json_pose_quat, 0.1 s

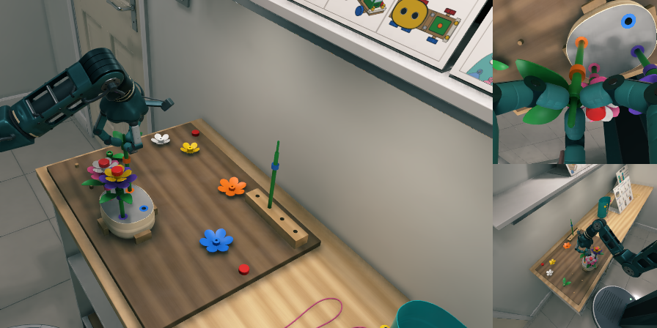R 426 -9 1009, -4 11 -99, -83 -56 -3, 12, tips 0 -15 136, 12 7 137, -12 7 137. Base. Camera 119 -850 1634, 49 62 -61, 82 -58 7
{"arm": {"position": [0.426, -0.009, 1.009], "rotation": [0.039, -0.881, 0.469, 0.041], "gripper": 0.012, "thumb": [0.000, -0.015, 0.136], "index": [0.012, 0.007, 0.137], "middle": [-0.012, 0.007, 0.137]}, "base": [0.000, 0.000, 0.000]}

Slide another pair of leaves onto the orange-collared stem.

{"arm": {"position": [0.426, -0.009, 1.004], "gripper": 0.000, "thumb": [0.000, -0.007, 0.130], "index": [0.003, -0.002, 0.129], "middle": [-0.004, 0.000, 0.131]}}
